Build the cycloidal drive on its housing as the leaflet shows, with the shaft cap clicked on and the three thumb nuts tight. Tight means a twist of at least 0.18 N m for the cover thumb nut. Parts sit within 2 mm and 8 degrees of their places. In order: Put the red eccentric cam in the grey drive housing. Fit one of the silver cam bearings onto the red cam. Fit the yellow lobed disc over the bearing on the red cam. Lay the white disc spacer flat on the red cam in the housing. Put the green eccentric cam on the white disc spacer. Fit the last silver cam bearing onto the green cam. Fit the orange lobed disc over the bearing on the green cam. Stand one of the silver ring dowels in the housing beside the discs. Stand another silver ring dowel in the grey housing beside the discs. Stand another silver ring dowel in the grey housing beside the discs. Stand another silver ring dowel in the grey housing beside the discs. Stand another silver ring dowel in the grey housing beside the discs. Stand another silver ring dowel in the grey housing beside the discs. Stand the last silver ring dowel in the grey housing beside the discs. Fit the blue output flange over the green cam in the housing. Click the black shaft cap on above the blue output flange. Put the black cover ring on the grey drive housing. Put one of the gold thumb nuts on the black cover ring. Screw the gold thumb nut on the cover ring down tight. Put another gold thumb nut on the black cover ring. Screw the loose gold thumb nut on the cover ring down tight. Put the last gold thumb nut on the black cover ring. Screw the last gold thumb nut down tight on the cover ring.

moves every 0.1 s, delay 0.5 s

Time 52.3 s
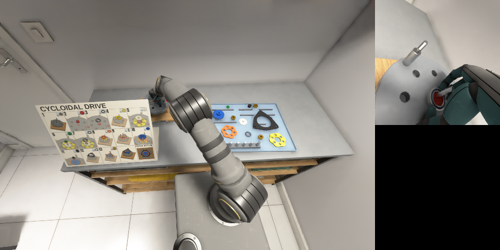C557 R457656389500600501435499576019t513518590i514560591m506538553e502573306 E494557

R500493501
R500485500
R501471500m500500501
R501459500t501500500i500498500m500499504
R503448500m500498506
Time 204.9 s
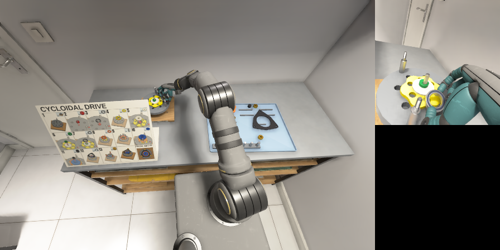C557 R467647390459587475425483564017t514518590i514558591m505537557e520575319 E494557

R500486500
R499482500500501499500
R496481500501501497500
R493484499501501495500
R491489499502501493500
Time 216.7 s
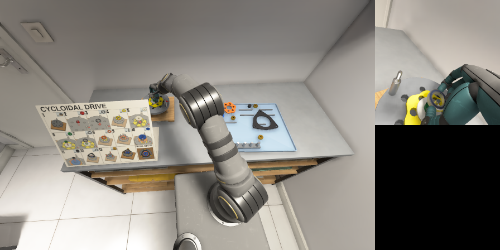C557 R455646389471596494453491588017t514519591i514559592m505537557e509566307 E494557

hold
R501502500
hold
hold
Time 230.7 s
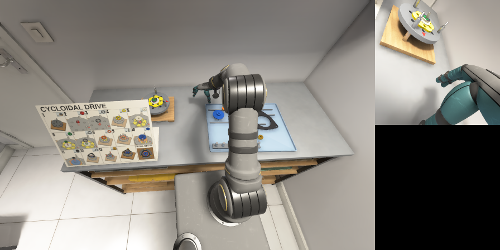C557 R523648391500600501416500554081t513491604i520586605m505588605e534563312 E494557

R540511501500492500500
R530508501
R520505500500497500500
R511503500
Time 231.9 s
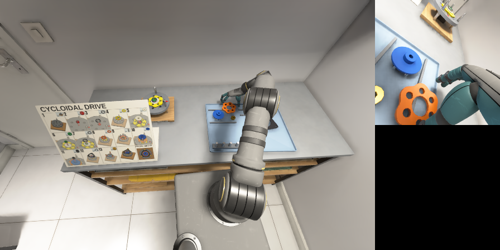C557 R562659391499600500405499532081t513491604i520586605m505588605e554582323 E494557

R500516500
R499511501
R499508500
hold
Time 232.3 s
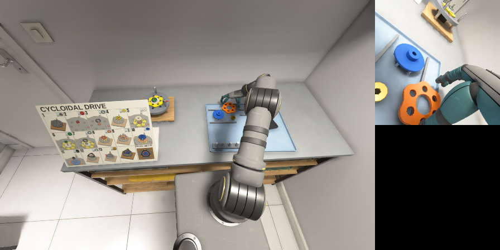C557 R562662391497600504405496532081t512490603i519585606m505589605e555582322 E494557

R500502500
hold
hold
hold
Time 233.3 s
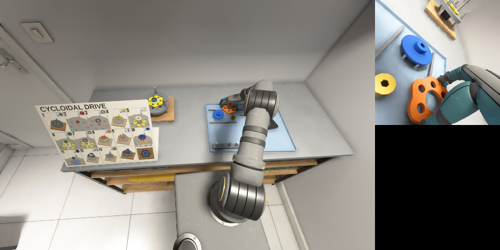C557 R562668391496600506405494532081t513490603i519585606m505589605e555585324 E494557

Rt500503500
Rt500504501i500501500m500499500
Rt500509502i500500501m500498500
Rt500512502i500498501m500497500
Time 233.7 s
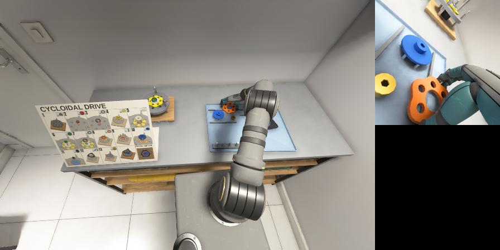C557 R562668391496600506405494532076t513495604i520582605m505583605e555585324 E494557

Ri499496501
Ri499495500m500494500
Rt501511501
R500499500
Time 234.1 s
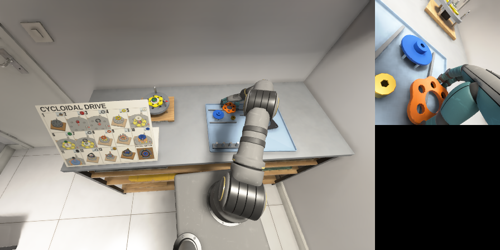C557 R562668391496600506405494532073t512495604i520580605m505581605e555585324 E494557

R500498500i500496501
R498493500
R496487500
R485480501
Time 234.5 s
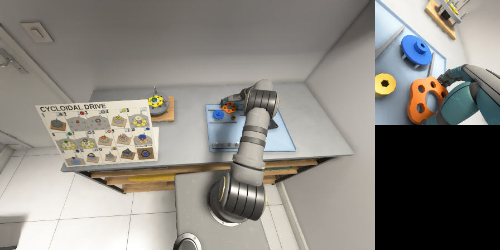C557 R562668391496600506405494532071t512497605i520580606m505581605e555585324 E494557

R471477501499502500500
R456474502499503499500
R445472502498504499500
R440471502498504499500t499510501
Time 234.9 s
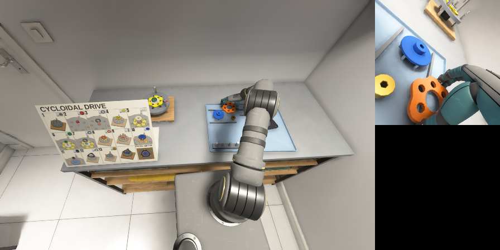C557 R562667391496600506405494532071t513498605i520580606m505581605e555584323 E494557

R438470502498504499500
R438470502498504499500
R438470502498503499500
R437470501498503500500e469483486
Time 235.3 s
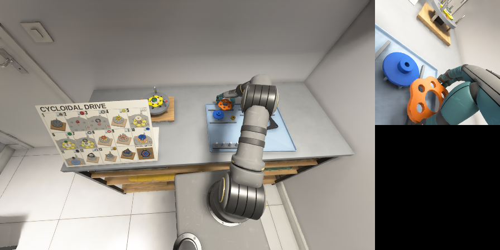C557 R552660392497600505406495534071t513498605i520580606m505581605e551578322 E494557

R437470502498504500500
R437471501498504500500
R437473501499504499500
R436476500499503499500
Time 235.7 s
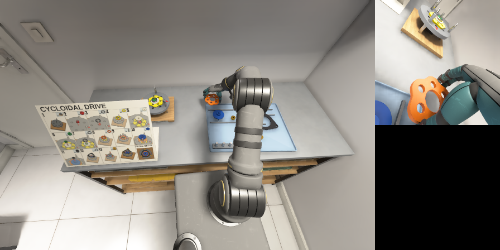C557 R532650392498600503408497538071t512498605i520580606m505581605e541569317 E494557

R435481498
R433485497499502500500
R432490495
R432494493
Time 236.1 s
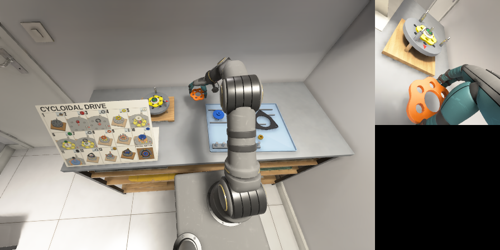C557 R512641393499600501409498542070t512498605i519580606m506581605e532564313 E494557

R432497492
R435498492
R440500492i501496500m499494500
R449501493e475512498
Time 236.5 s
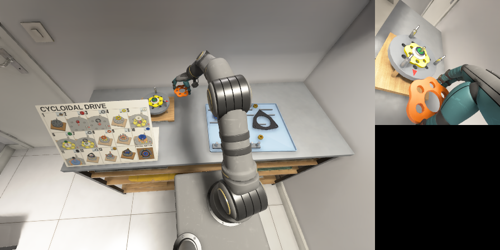C557 R491635393500600500410500545070t512498605i519580606m506581605e524562310 E494557

R459505495e479511499
R474508497
R487511499
R496509499
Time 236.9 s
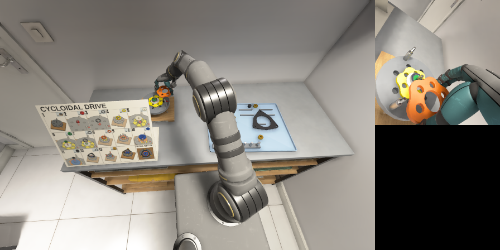C557 R469634390500600500411500545070t512498605i519580606m506581605e516564309 E494557

R500505500
hold
hold
hold
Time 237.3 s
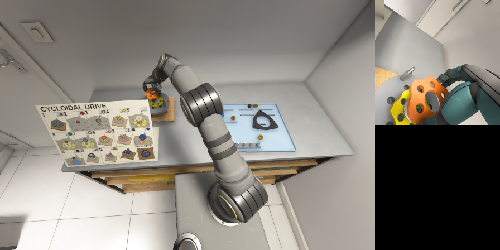C557 R456636389500600500411500545070t512498605i520580605m505581605e509568309 E494557

R501505501499501501500
R502510502498502503500
R502515503497502504500
R502516504497502504500
R501515503
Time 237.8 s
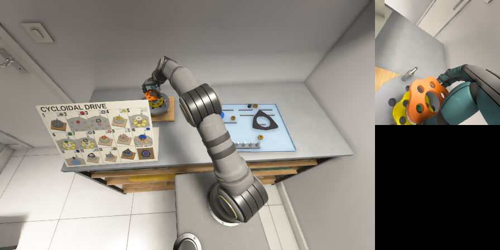C557 R455638389500600500411500545070t512498605i520580605m505581605e508569310 E494557

R501514502
R501512500
R501511500
R501509500
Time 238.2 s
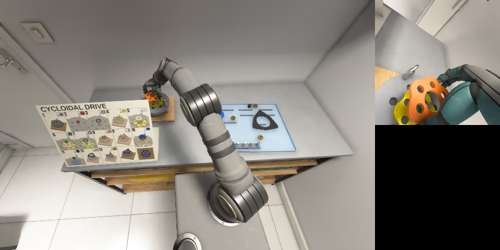C557 R456640389498600498411499546070t512498605i520580605m505581605e509570311 E494557

R501508500
R501506500
R501504500
R501502500
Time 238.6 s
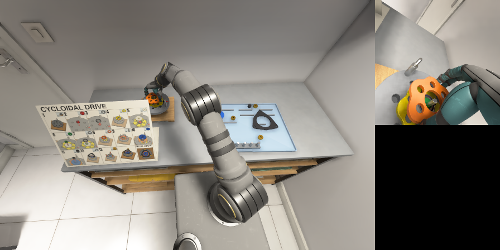C557 R456645390495600497412498547070t512498605i520580605m505581605e509572313 E494557

hold
hold
Rt500505500i501498500m499497500
Rt501500500i500499500m500499500
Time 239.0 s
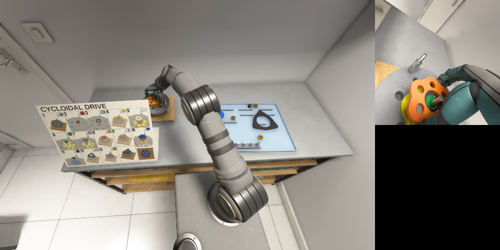C557 R456648390495600497412498547070t512498605i520580605m505581605e509573314 E494557

Rt500499500i500501500m500501500
Rt500498500i500502500m500502500
Rt500498500i500503500m500502500
Rt500497500i500503500m500503500
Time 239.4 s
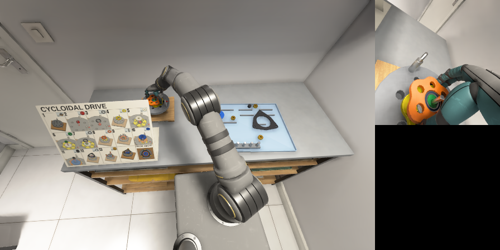C557 R456649390495600497412498547070t512498605i520580605m505581605e509574314 E494557

Rt500497500m500503500
hold
R501500500t500498499
hold
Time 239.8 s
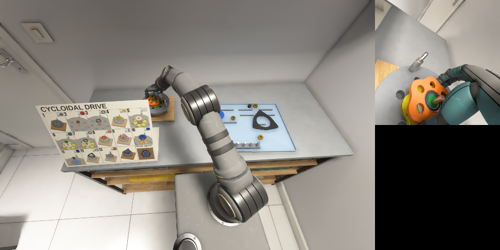C557 R456649390496600497412498547074t512496604i520582605m505582605e509574314 E494557

R501496500
R501489500
R501477500
R501463500t500501501i500501500
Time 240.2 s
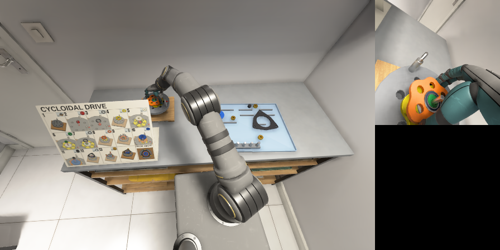C557 R456649390495600497412498547080t512493604i520585605m505585605e509574314 E494557

R508457495
R520458486500498500500
R534470475500497500500
R545485467500496500500
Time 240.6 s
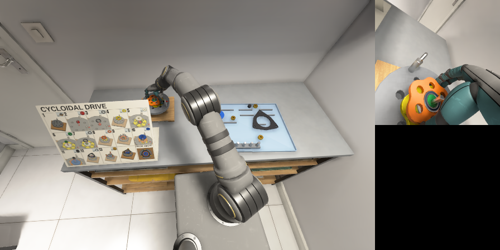C557 R456648390495600497412498547081t512492603i520585605m505586605e509573314 E494557

R552499462500495499500
R554509460500494499500e525472473
R555514460500494499500
R555516460500495499500
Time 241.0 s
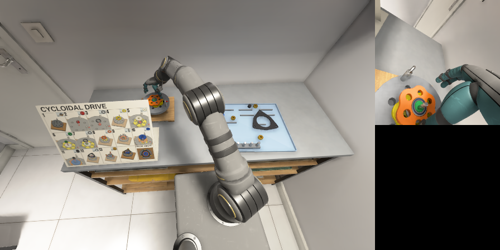C557 R458636388495600497412497547081t512492604i520586605m505586605e511568310 E494557

R555517459500495499500
R555517459500495498500
R555517459500494499500
R555516460500494499500
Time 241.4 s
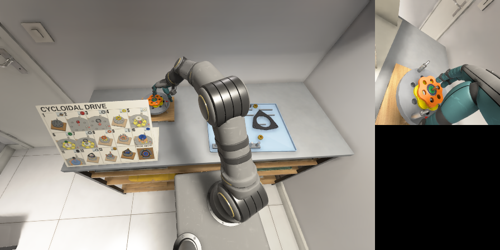C557 R472633377496600498410497542081t512493604i520586605m505586605e520556301 E494557

R555516459500494499500
R554516459500494499500
R554517459500495498500
R554517460500495499500
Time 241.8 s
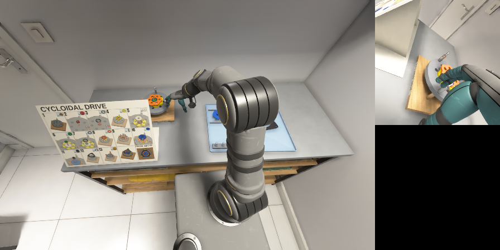C557 R490638364497600498407498537081t512493604i520586605m505586605e527550293 E494557

R553516461500495499500
R550515463500495499500
R544514467499495499500
R538512472499496499500
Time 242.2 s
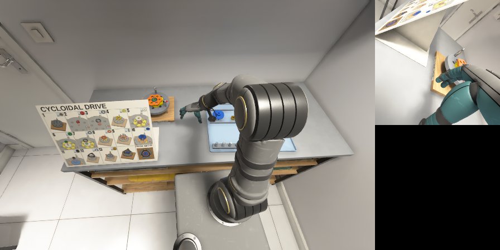C557 R507646350498600499405498531081t512493604i520586605m505586605e533550286 E494557

R530509479499497499500
R522506485500498499500
R513504490
R507503495
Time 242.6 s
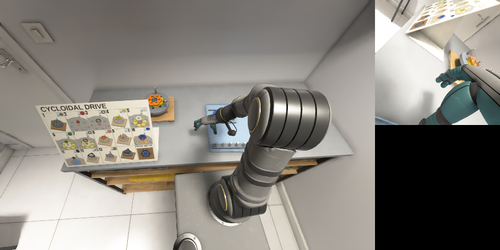C557 R523651337498600500403499526081t512493604i520586605m505586605e537548282 E494557

R503501498
hold
hold
hold
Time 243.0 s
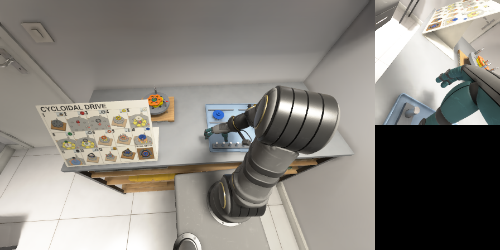C557 R534655329499600500403499523081t512493604i520586605m505586605e539548281 E494557

R500504501500501500500t500506500i500493500m500494500
R500509502500502500500t500512500i500488500m500488500
R501515502500503500500t500512500i500488500m500487500
R501518502t500510500i500488500m500487500
R501517501t500511500i500487500m500488500
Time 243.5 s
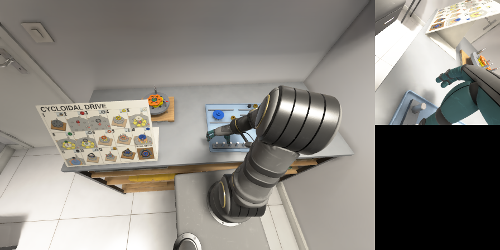C557 R536655328500600500402500522081t512493604i520586605m505586605e539548281 E494557

R500514501t500513500i500488500m500488500
R500511501t500511500i500488500m500488500
R500508501t500510500i500495500m500493500
Rt500503500i500495500m500495500
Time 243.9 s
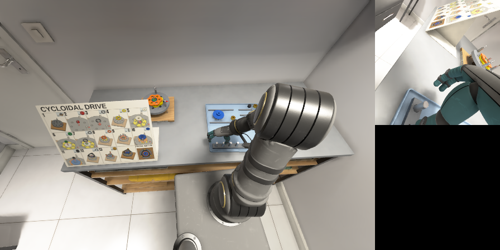C557 R536658328500600500403500524057t512504605i520574605m505574605e539549283 E494557

Rt500504500i500497500m500497500
Rt501502499i500498500m500499500
Rt501512497i499495498m500495498
Rt500503500i500499500m500499500
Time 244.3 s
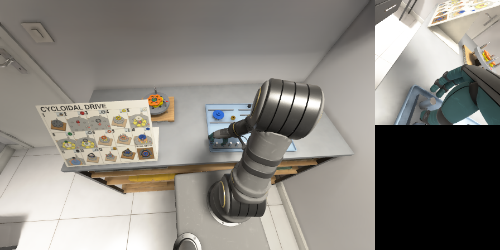C557 R536663328500600500403500525030t512517605i520559605m505559605e540551288 E494557

Rt501509498i499495499m500496499
Rt500499501i500498501m500498501
Rt500501501i500497501m500497501
Rt499500501i501497501m500497501
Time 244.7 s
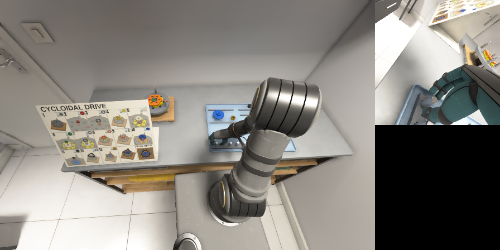C557 R536664329500600500403500525022t513522604i520556605m505556605e540551290 E494557

Rt500503500i501495500m500496500
Rt500504500i500494500m500495500
Rt500504500i500494500m500495500
Rt499500500i500497500m500499500
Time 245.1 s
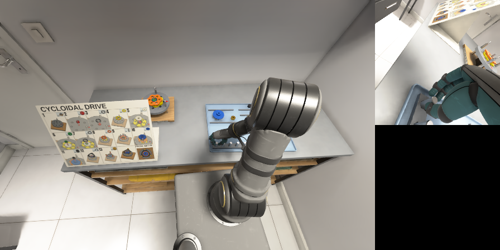C557 R536664329500600500403500525011t513528604i519551605m505552605e540551290 E494557

Rt500505498i499498498m500498498
Rt501509497i498497498m500497498
R500498500t502512496i498496498m500496498
R500493500
